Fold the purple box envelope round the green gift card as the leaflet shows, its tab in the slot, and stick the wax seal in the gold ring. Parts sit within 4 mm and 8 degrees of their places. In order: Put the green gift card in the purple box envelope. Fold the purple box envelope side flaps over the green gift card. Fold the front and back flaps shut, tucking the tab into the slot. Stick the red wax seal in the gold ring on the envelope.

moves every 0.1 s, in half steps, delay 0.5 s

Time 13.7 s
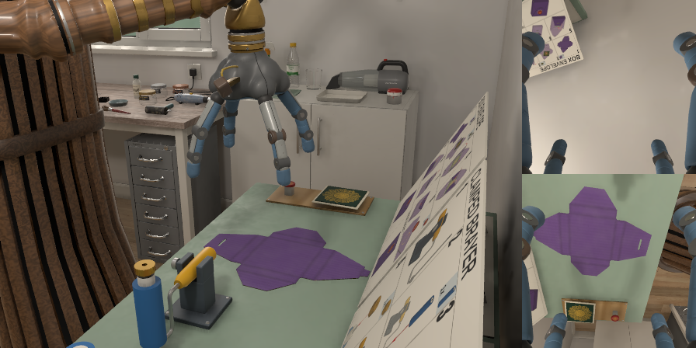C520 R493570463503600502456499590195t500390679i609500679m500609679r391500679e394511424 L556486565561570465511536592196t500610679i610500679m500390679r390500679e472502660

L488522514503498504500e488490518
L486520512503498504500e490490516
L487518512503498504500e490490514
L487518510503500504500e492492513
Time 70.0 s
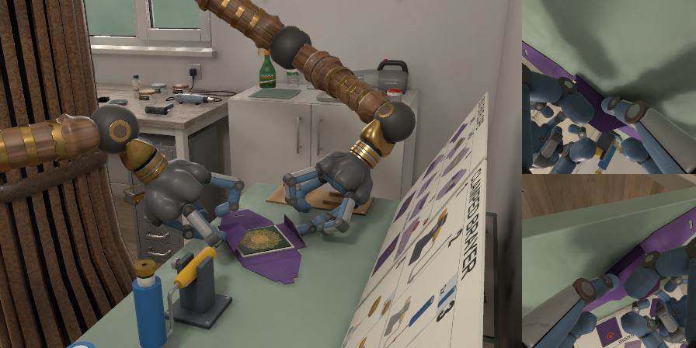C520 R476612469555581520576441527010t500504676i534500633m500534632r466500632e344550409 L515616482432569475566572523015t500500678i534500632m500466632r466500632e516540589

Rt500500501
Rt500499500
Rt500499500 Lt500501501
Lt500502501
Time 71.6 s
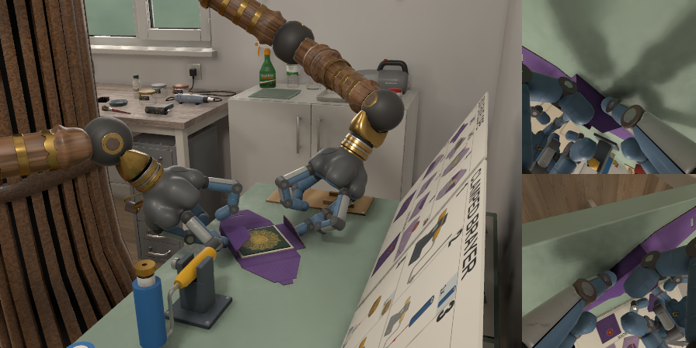C520 R477614469562576521572435524015t500500679i534500633m500534632r466500632e339552411 L515615482442579480574562525015t500500678i534500632m500466632r466500632e517537591

Rt500498501 L496496501495500511500t500501501
L496496501494500515500t500497499
L496496501496500513500
L496496501t500499500
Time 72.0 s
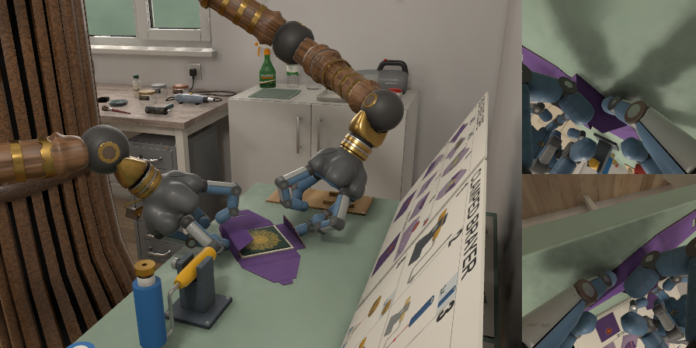C520 R477615469564573522569432524014t500500679i534500633m500534632r466500632e337552413 L515615482441578480574562526016t500501678i534500632m500466632r466500632e517537591

Rt500497501 L492496501t500499500
L492494501t500498499
L492494501t500495498
Rt500499501 Lt500494497
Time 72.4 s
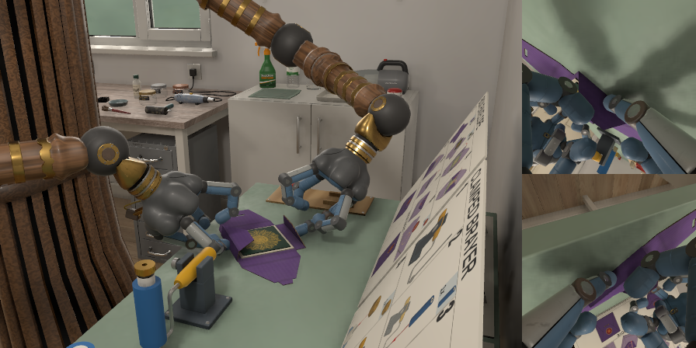C520 R477615469564573522569432523014t500500678i534500633m500534632r466500632e337552413 L515614482435573477569569524018t500503680i534500632m500466632r466500632e516539589

L492496499500500500500t500493497
L490494499500500498500t500494497
Rt500498501 L490494499501500496500
L490494497501500496500t500496498
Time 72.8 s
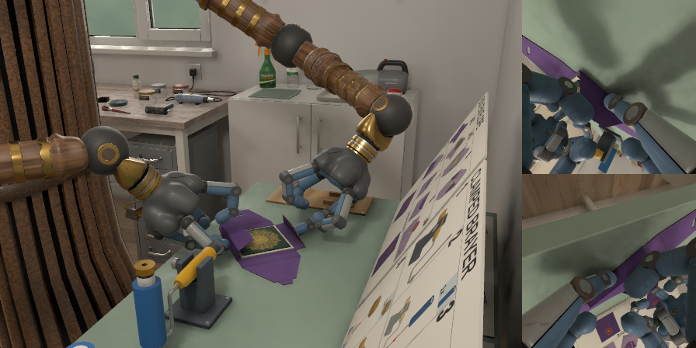C520 R477615469564573522569432524015t500500678i534500633m500534632r466500632e337552413 L514613482435572477568569524019t500504681i534500632m500466632r466500632e516538590

L490496497501500496500e506492497
Rt500498502 L488496498501500496500t500498498e506490497
Re505506505 L488496498501500496500t500495497
L486494498501500494500t500498498
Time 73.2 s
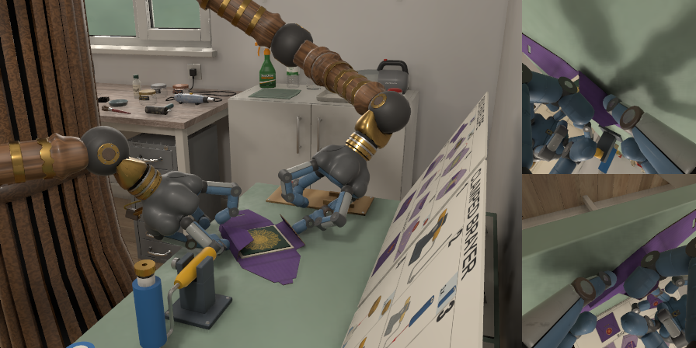C520 R477615469564573522569432524014t500500678i534500633m500534632r466500632e337552413 L514613482437574478570567524016t500501680i534500632m500466632r466500632e517538591

L488494498
Rt500496502 L490496497502500498500t500501500
L490498499t500501501
R502500502 L490498499
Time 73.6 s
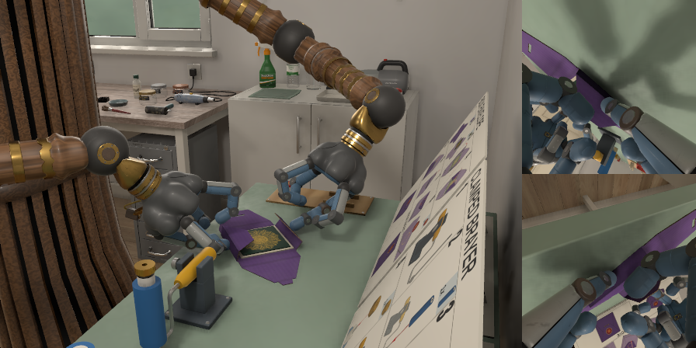C520 R477615469564573522569432524014t500501679i534500633m500534632r466500632e337552413 L513612481440577479573564525013t500497677i534500632m500466632r466500632e518536591

Lt500502501
Rt500496502 L496498501
Rt500495502 Lt500502501
hold
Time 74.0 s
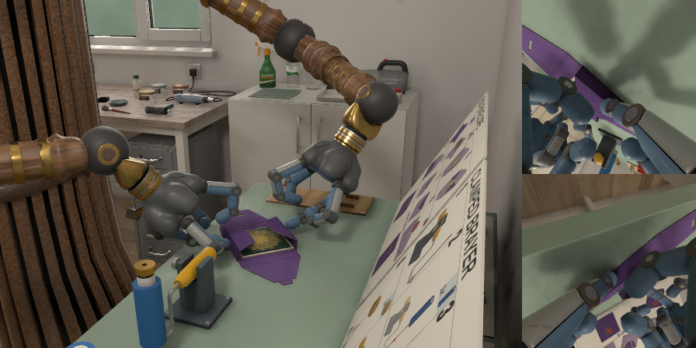C520 R478615469564573522569432523013t500501679i534500633m500534632r466500632e337553413 L511611481442579480574562526013t500498677i534500632m500466632r466500632e518536592

Rt500494502
Rt500496501 L496500501
Rt500496501 L494500499500502498500
L490502497
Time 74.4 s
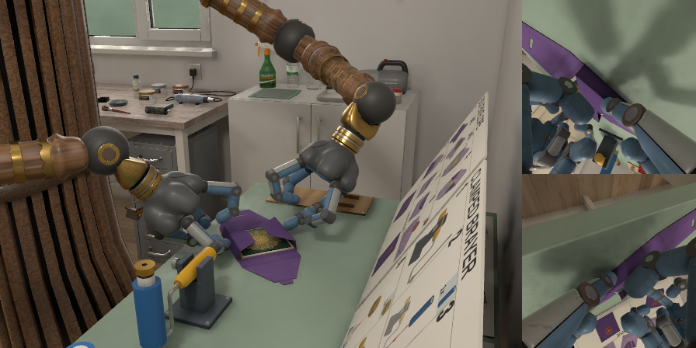C520 R478615469564573522569432523014t500500679i534500633m500534632r466500632e337553413 L510611480442579480574562526015t500499678i534500632m500466632r466500632e518536592

R498500502t500495502 L488504498
Rt500494503 L488506498t500501500
L490506499
R498500500t500494504 L494504501
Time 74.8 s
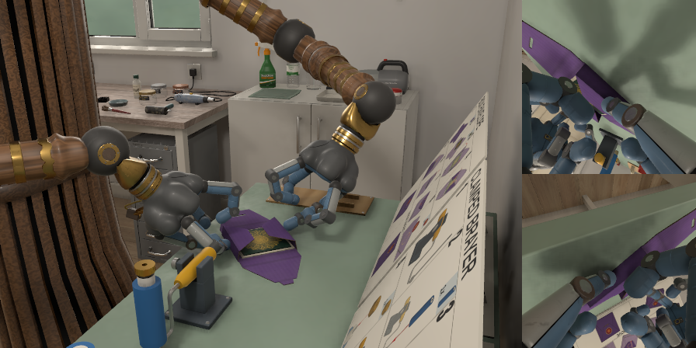C520 R478615469564573522569432523015t500499678i534500633m500534632r466500632e337553413 L510611480442579480575562526015t500500679i534500632m500466632r466500632e518536591

R498500500498500502500 L496502501
R496500501497500506500t500495503 L502498502t500500501
R494498499497500508500t500498501 L509492505
R490496497497500508500 L515494508
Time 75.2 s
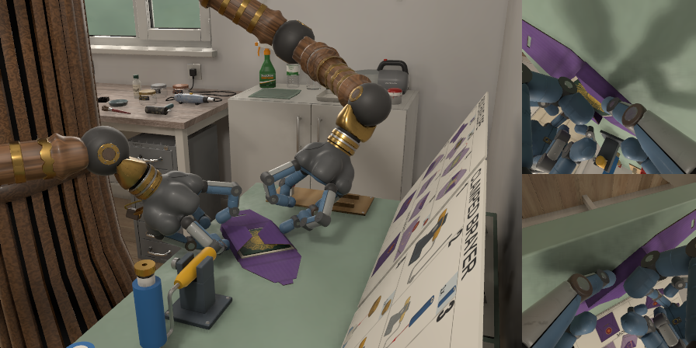C520 R478615469564573522569432523016t500498678i534500633m500534632r466500632e337553413 L507612479442579480575561525015t500500678i534500632m500466632r466500632e518537591

R488494498495500509500t500499501 L517502510t500501500
R488492500497500506500 L513508506498500502500t500502501
R492488499t500501500 L506512503499500504500t500501500
R498486500t500503499 L503512504499500504500
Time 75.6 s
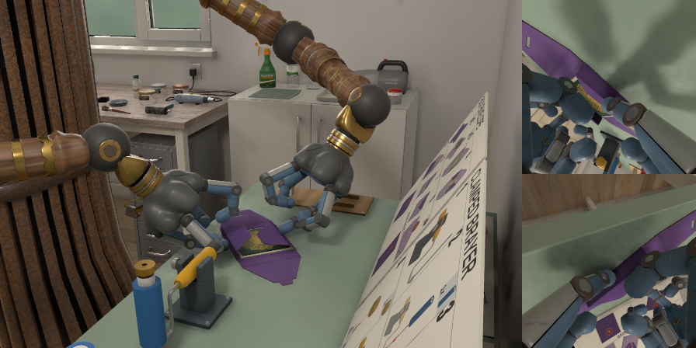C520 R477615469562576521572434524016t500498679i534500633m500534632r466500632e338552412 L508612479442579480575561525015t500500679i534500632m500466632r466500632e518536591

R505486503 L500510502497500506500t500499499
R511490507t500502499 L498506502497500506500
R513494508 L496504503499500504500
R513494508t500501499 L496502501498500502500
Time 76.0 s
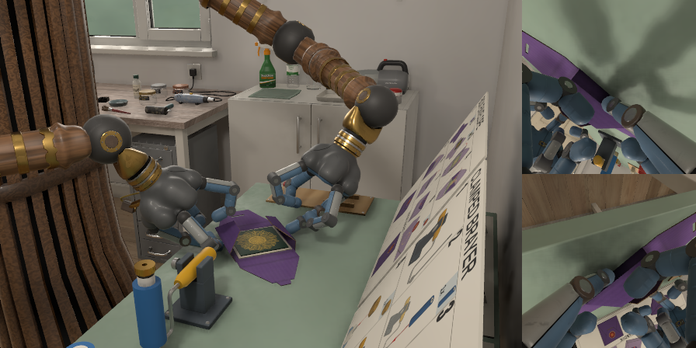C520 R475614468559579520574438525017t500497680i534500633m500534632r466500632e339551411 L511614480440578480574563525016t500501680i534500632m500466632r466500632e517537590

R513494506 L496500501
R511496505
R509500505
R509502505t500502499
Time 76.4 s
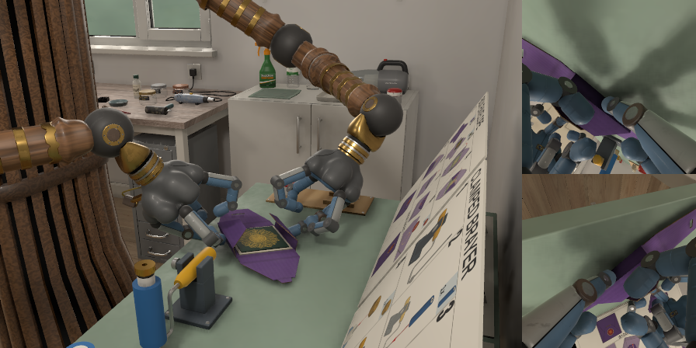C520 R477612469558579520574438525015t500499679i534500633m500534632r466500632e341551410 L511615481437575479571566524015t500500679i534500632m500466632r466500632e516539590

R511504507
R511506507500500500500 Lt500499500
R509508505
R505504503t500502499
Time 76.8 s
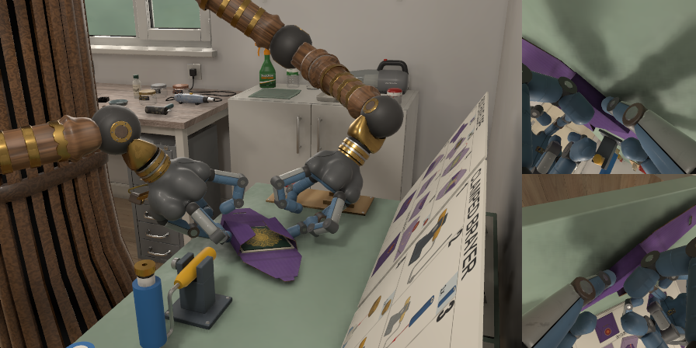C520 R479611470558579520574438525016t500498679i534500633m500534632r466500632e344552411 L511615480437575478571567524015t500500679i534500632m500466632r466500632e516539590

hold
R496496501
R488490500 L498500502
R483490496 L503498504
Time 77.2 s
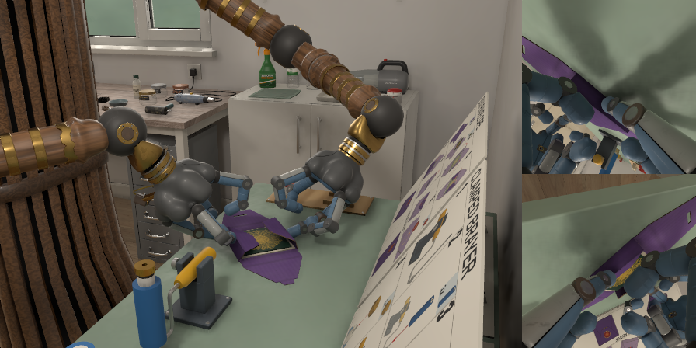C520 R481612470558579520575439525014t500500679i534500633m500534632r466500632e346553411 L511615480437575478571567524015t500500679i534500632m500466632r466500632e516539590

R481494495 L507496505501500496500t500501500
R481498495t500499501 L511494505503500492500e512482500
R479500497 L511490507503500490500
R481500497 L511484507503500494500
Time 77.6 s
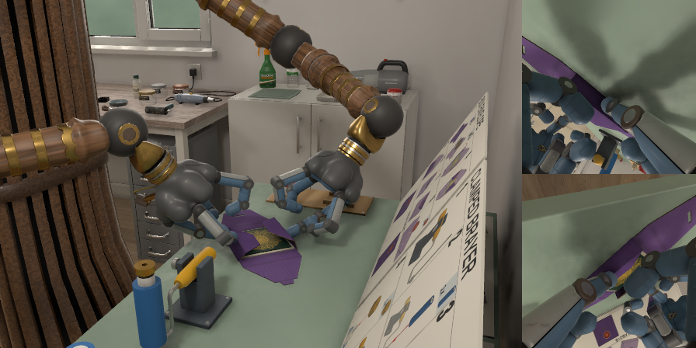C520 R480612470558579520575438525013t500501678i534500633m500534632r466500632e345553411 L511615480437574478571567524014t500499679i534500632m500466632r466500632e516539590

R485496496 L509478505
R494490501 L498476500
R509486507 L488476498
R517484510 L479478497
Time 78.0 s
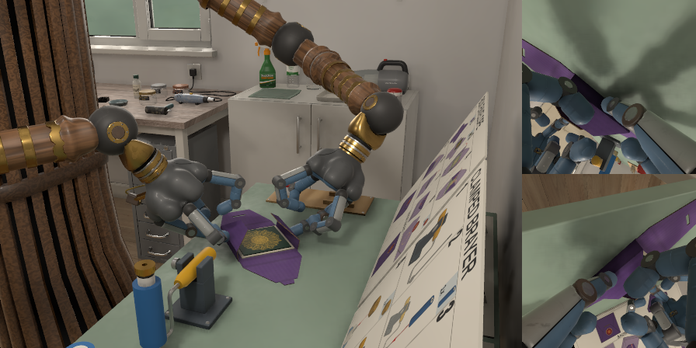C520 R476611469558579520575438525014t500501679i534500633m500534632r466500632e341551410 L513615481441578480574563525015t500500679i534500632m500466632r466500632e518536591

R519482509 L477478495
R519486509 L477486495
R521496509 L477496495
R517508508 L479508495
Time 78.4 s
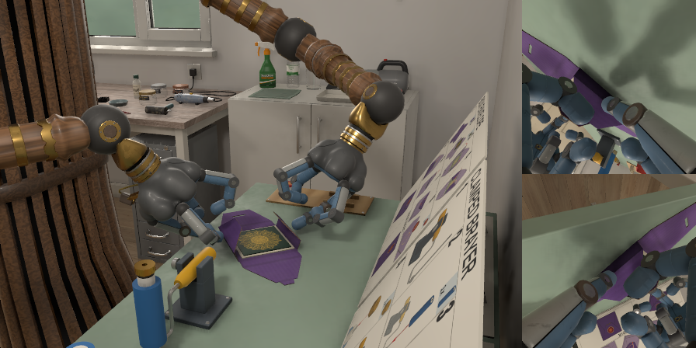C520 R475610468558579520574438525014t500500679i534500633m500534632r466500632e341550409 L513610481441579480574562525015t500500679i534500632m500466632r466500632e519535591

R515516506 L483516494
R506510503
R496494501t500499500 L501494504e504492499
R488482500 L509482507
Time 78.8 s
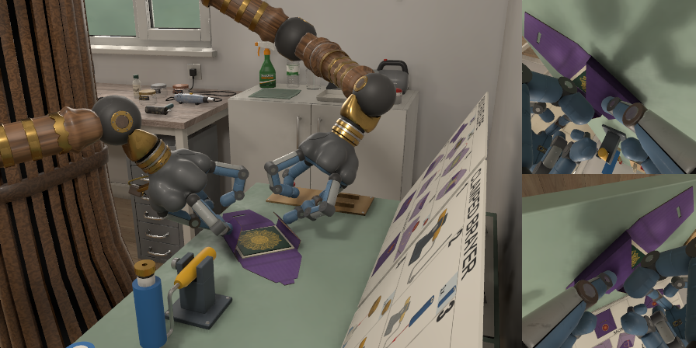C520 R480607470558579520575439526014t500500679i534500633m500534632r466500632e346552409 L509607480441579480575562525015t500500679i534500632m500466632r466500632e519535592

R483482496e488496500 L513482508
R477490495e480494501 L519490509
R471500494e473488498 L528500510
R475504493e479488495 L523504509
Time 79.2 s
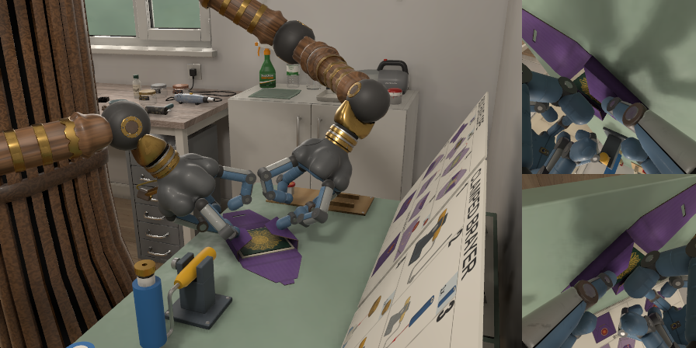C520 R482609471558579520575438525014t500500679i534500633m500534632r466500632e347553410 L507609479441579480574562525015t500500678i534500632m500466632r466500632e518536592

hold
R498500500 L500498502500500498500
hold
hold
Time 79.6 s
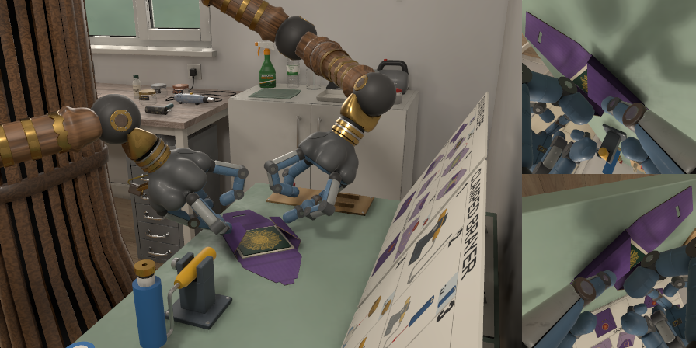C520 R477607469558579520575438525015t500500679i534500633m500534632r466500632e342551410 L511607481441578480574562525015t500500678i534500632m500466632r466500632e519534592

R492498501 L503500508500498498500
R484498500498500502500 L508504513502494498500
R481484497498498502500 L509500523505486493500
R481464493498494502500 L507492537508472487500
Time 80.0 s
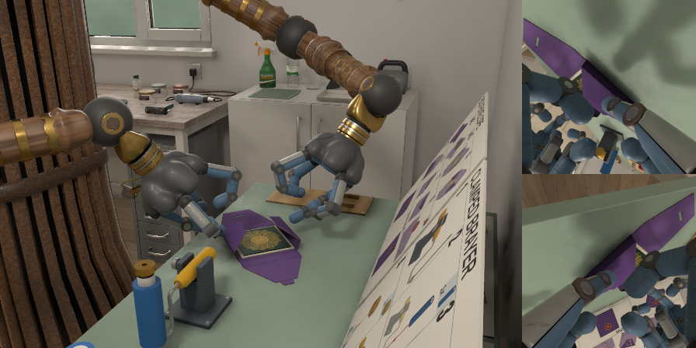C520 R476607469558579520575438525015t500500679i534500633m500534632r466500632e341550410 L513607481442579480575562525015t500500678i534500632m500466632r466500632e520534592

R487456478499482504500 L498478547509460481500
R497456464497466506500 L486468548513452478500e498484591
R507466451497454506500 L477470539515450480500e501478568
R515478445497448505500e571362414 L472480528518454483500e503482538
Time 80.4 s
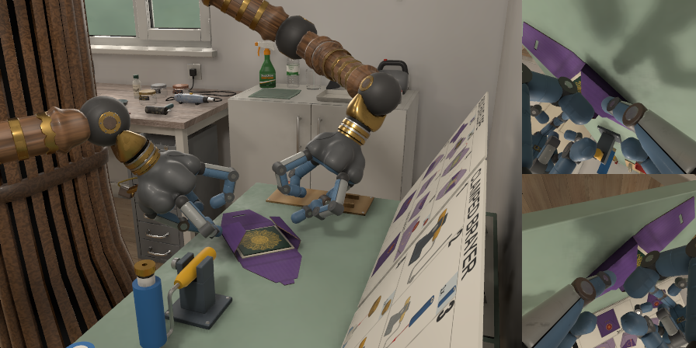C520 R473606468557579520575439526015t500500679i534500633m500534632r466500632e339549408 L514608483445581479575559530015t500500678i534500632m500466632r466500632e520534596

R520486443499446504500e578376433 L470488518520458487500e506488511
R529488444499446504500e581406457 L467494513521460489500e509490489
R535492447498448502500e580442477 L463496509521462489500e509494475
R542494450498450502500e580476491 L463498507523462489500
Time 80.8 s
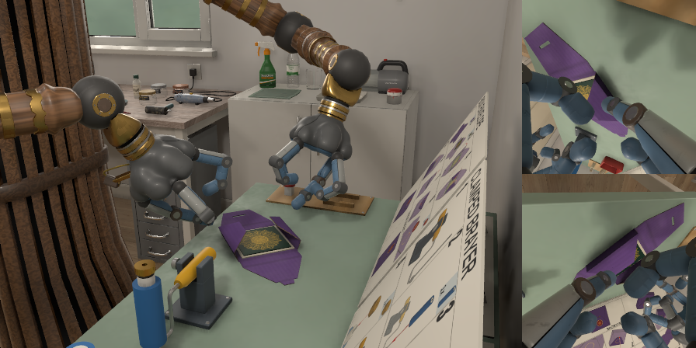C520 R472598461548582530569443544015t500500679i534500633m500534632r466500632e346528393 L513603493467590472567543560015t500500678i534500632m500466632r466500632e519531615

R550496451500446500500e582520507 L461500507525460489500
R556498452502444500500e593540517 L460502505525458489500
R563504457502442500500e618524520 L460504499527456490500
R571506462502440500500e643506527 L461506495529454494500
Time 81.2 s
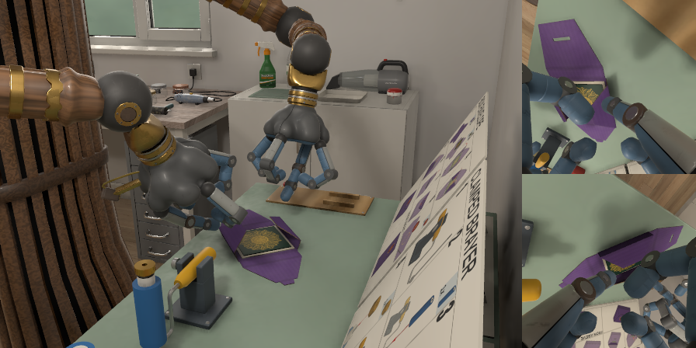C520 R477596449531584545548446569015t500500679i534500633m500534632r466500632e362507382 L507601496485596478548526584015t500500678i534500632m500466632r466500632e520529615

R575512472502444500500e653506540 L466510488530456496500
R574518484502450500500e650506552 L470512486528458500500
R565530491502456500500e640508562 L472514484527460502500
R548554495500466500500e616520567 L474520483524464501500e491500422
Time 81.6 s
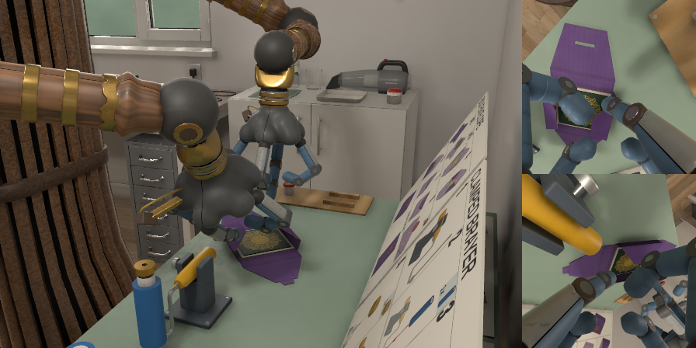C520 R489596438509583555515445582015t500500679i534500633m500534632r466500632e382511385 L499602497497600494519506598015t500500678i534500632m500466632r466500632e521530603

R530570498500478500500e587530563 L478524485522470501500e498484430
R514570500498490500500e555532549 L486526490516480502500e495490448
R502556502496496499500e531526534 L495524493510488503500e491502467
R498532502 L495518497506492503500
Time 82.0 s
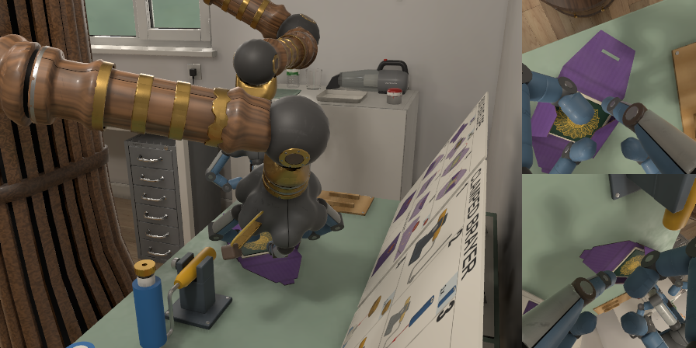C520 R504600433487581558483441579015t500500679i534500633m500534632r466500632e413513395 L492605494496599515487484598015t500500678i534500632m500466632r466500632e519533585

R498512502 L498512498
L500504500500500500500
L500500502500500500500
hold
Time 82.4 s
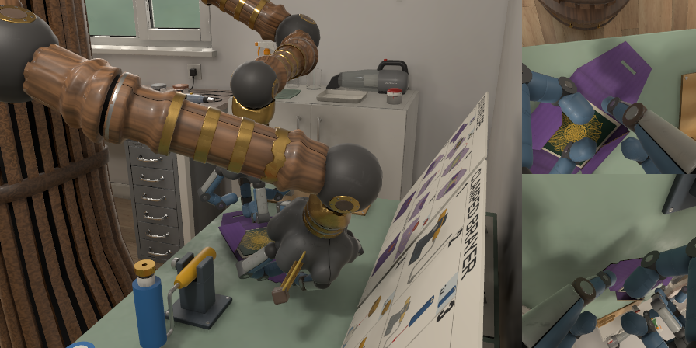C520 R509614433481580557474440576015t500500679i534500633m500534632r466500632e425519405 L489611492491596528471471591015t500500678i534500632m500466632r466500632e518532573

hold
R497500510 L499502504
R496498519t500498501 L499504506
R495498521t500497502 L501506506
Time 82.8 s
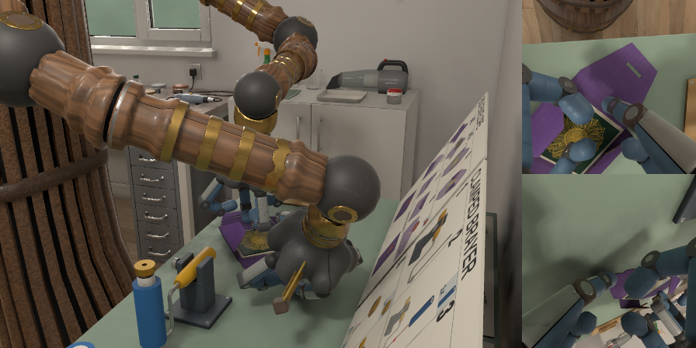C520 R509615433481581556474441577013t500501678i534500633m500534632r466500632e425519405 L489612491490595529469469590015t500500678i534500632m500466632r466500632e517533572

R494498515 L501506504
Rt500497502 L498508502
R499500506 L498508502
R499500506 L498508502
Rt500496502 L498512502
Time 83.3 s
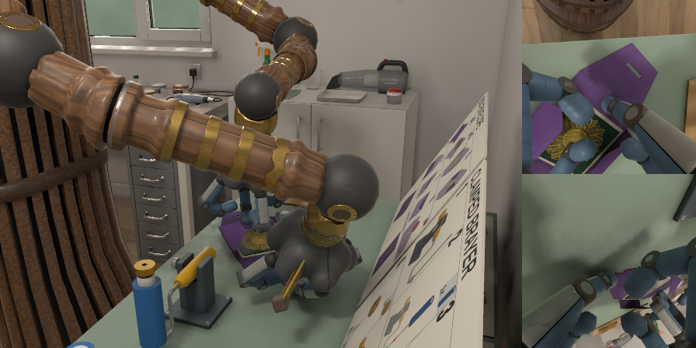C520 R508615435481581555474441577013t500501678i534500633m500534632r466500632e424520405 L489613492490595529469469590015t500500678i534500632m500466632r466500632e517533572

R499498504506500503500
R500496502515500506500
R500494502517500506500
R500494502513500504500t500499500
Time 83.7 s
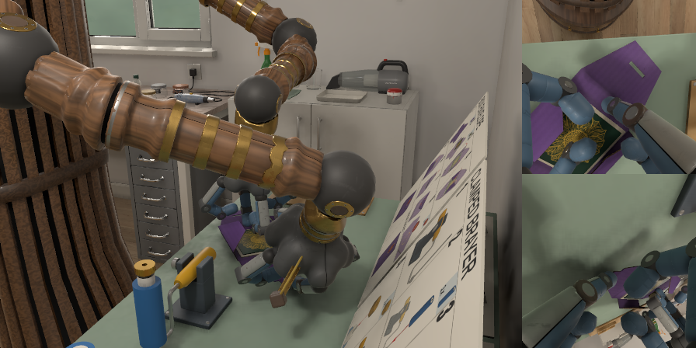C520 R508615436481581555474441577013t500501678i534500633m500534632r466500632e424520405 L489615492490595529469469590015t500500678i534500632m500466632r466500632e517534572

R498494502508500503500t500501499 L499512504
R499494504506500501500t500502499
Rt500503498
R497496506t500504498
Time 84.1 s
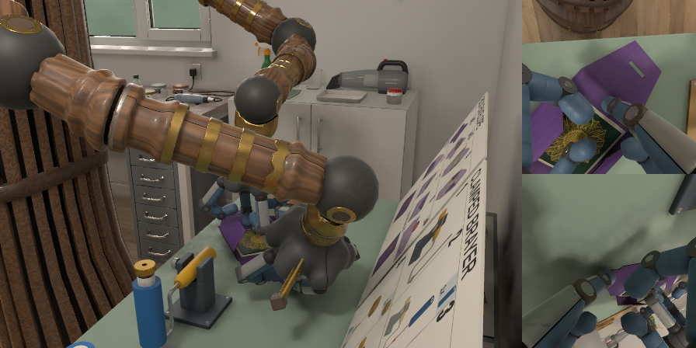C520 R508615436479576561476436573017t500498680i534500633m500534632r466500632e427522408 L489615492490595530469469590015t500500678i534500632m500466632r466500632e517534572

R497496508t500505498 Lt500500501
R497496508t500505498
R497496510t500506497
R496498513t500504498 L499512504t500499500
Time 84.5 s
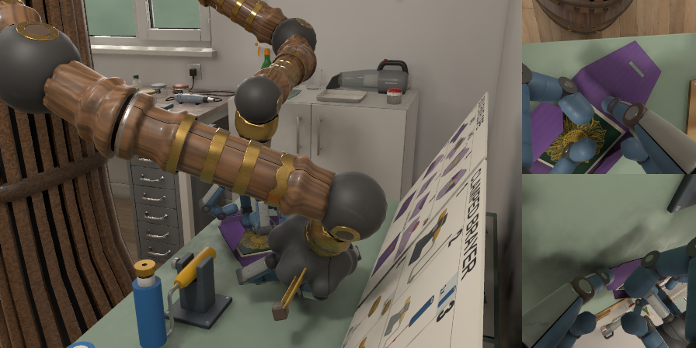C520 R508614436478572566477431568018t500496681i534500633m500534632r466500632e429523410 L489615492490595530469469590015t500500678i534500632m500466632r466500632e517534572

R496498515t500504497 Lt500501500
R496498515t500505497
R497496510t500504497
R497498508498500500500 Lt500502501
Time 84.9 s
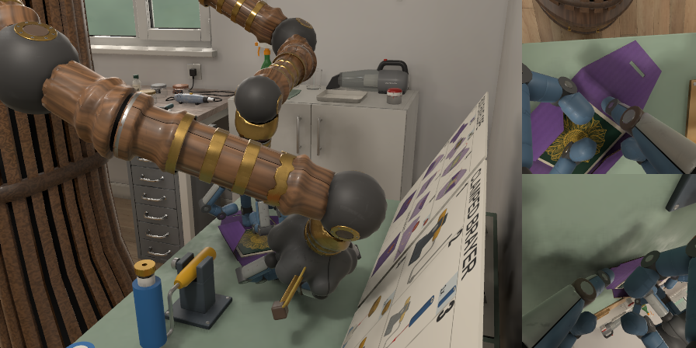C520 R508613436478572566477431569017t500497681i534500633m500534632r466500632e428522409 L489615491490595530469469590015t500500679i534500632m500466632r466500632e517534572

R496498513485500496500e487484482 Lt500501500
R494498517475500491500t500501499
R494500517481500493500t500501499
R496504515t500502499
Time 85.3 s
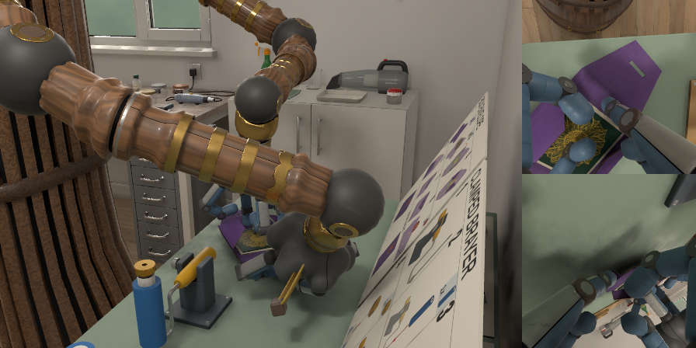C520 R507613438478572566477431568013t500501678i534500633m500534632r466500632e427523409 L489614492490595530469469590015t500500679i534500632m500466632r466500632e517534572

R497506508t500500501
R497506505t500499501
R498498502t500499501
R500490502t500498501
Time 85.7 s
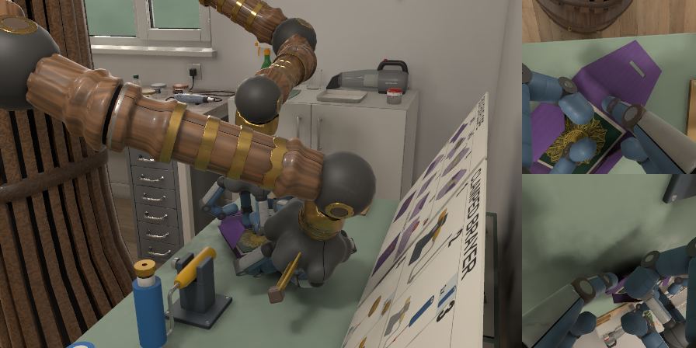C520 R507613440481580556474440576012t500503677i534500633m500534632r466500632e422519403 L489614491490595530469469590016t500501679i534500632m500466632r466500632e517534572

R500484498t500498501
R501484496t500498501
R503490490 L499508504
R504496487 L499502504
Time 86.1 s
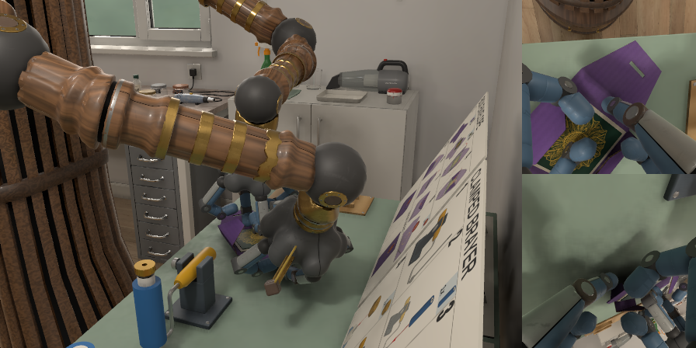C520 R506615441481581556474441577012t500502677i534500633m500534632r466500632e421520403 L489615492490595530469469590015t500500679i534500632m500466632r466500632e517534572

R506504485 L499494504492500497500
R504510487 L497484508483500494500t500500501
R501510492 L495478519475500491500
R499510496 L490478528466500488500t500499500
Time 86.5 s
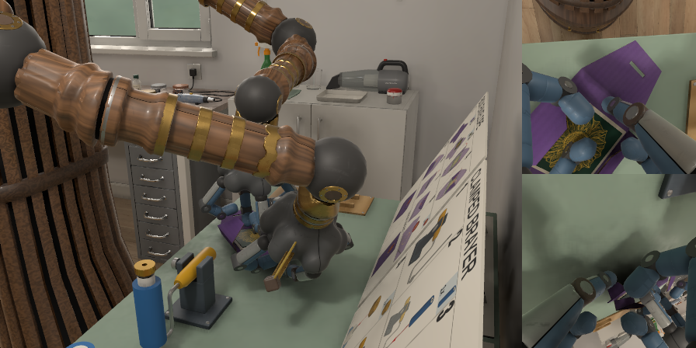C520 R506612440481581556474441577014t500500679i534500633m500534632r466500632e421519402 L489615492490595530469469590016t500500679i534500632m500466632r466500632e517534572

R500508500 L485480540464500489500e505508608
R500504502 L485486551464500489500t500501500e496508618
L484492557464500489500t500500499e483514627
L478500562464500489500e472516635
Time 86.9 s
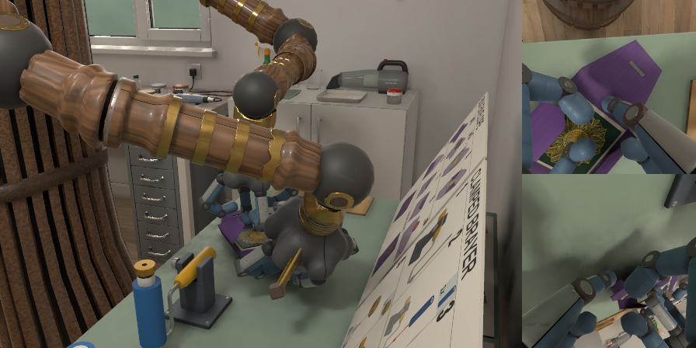C520 R508614436481581556474441576014t500500679i534500633m500534632r466500632e423520404 L489613492493597521468477592016t500501680i534500632m500466632r466500632e518534581

L478508562464500489500
L480514557466500488500e465496628
R498500500 L481520551466500488500t500500501e460488621
L484524547464500489500e444496619
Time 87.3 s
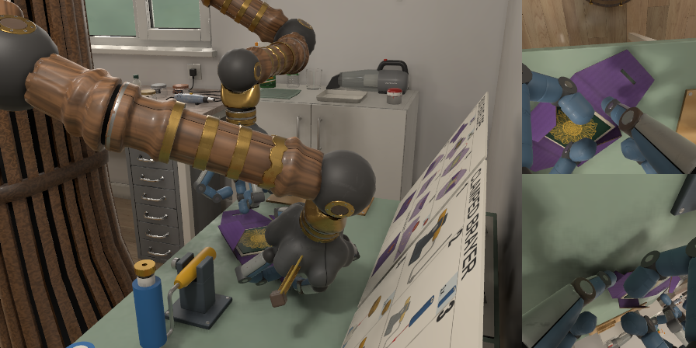C520 R508615436481581556474441577014t500500679i534500633m500534632r466500632e424520405 L486609500502600494468506594015t500500679i534500632m500466632r466500632e517537607

Re511496505 L487524534464500489500e430508611
L491520521466500488500
L495512511479500493500t500501500
hold
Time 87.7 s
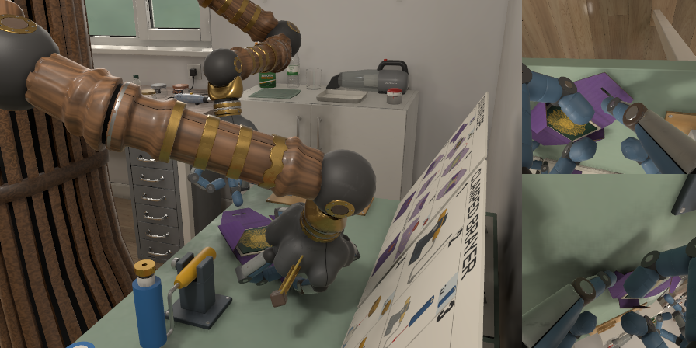C520 R508615436481581556474441577014t500500679i534500633m500534632r466500632e424520405 L482611512511594467470534589015t500500678i534500632m500466632r466500632e508537636

Lt500501500
hold
Lt500501500
hold
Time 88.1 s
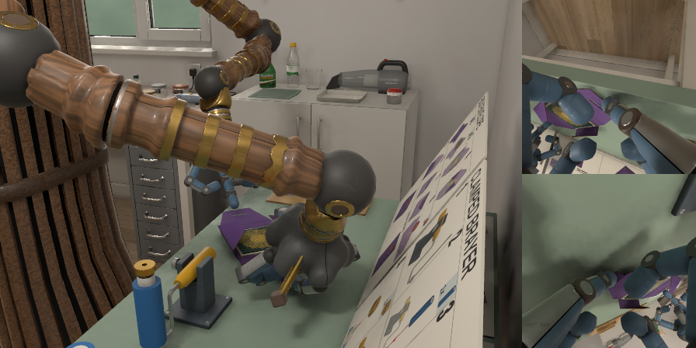C520 R508615436481581555474441577014t500500678i534500633m500534632r466500632e424520405 L480615518519581445473558577014t500499679i534500632m500466632r466500632e494540655

R496498503t500499501
hold
R496498501t500499501 Lt500501501
hold
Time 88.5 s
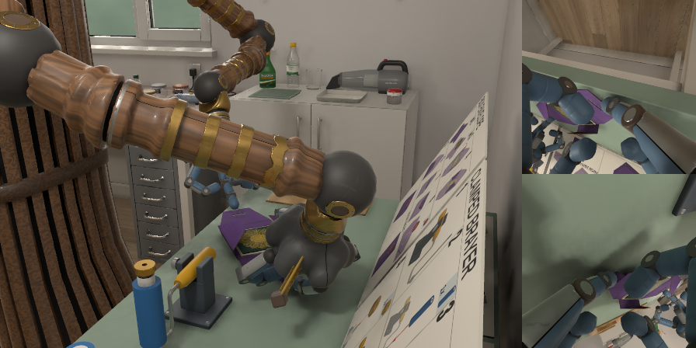C520 R508615436481581556474441577014t500501678i534500633m500534632r466500632e424520405 L480615518519581444474559576014t500499678i534500632m500466632r466500632e494539656

hold
Rt500498501 Lt500502501
R498496500t500497501 L500496498502500500500
R498488500 L501488494508502501500
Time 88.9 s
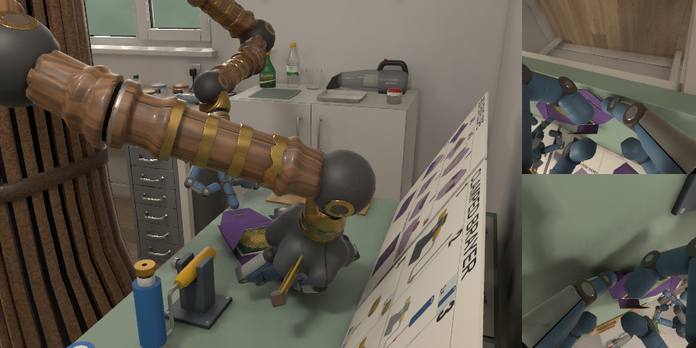C520 R508615436481581556474441577014t500501679i534500633m500534632r466500632e424520404 L480615518519581444474559576015t500500678i534500632m500466632r466500632e494539656

R496482501t500499500 L505476479513502504500
R493480507t500501499 L512460458515500506500t500499500
R492484515t500502499 L518454439517502504500
R491490519 L520456425512506502500
R491498519 L522466412508510503500
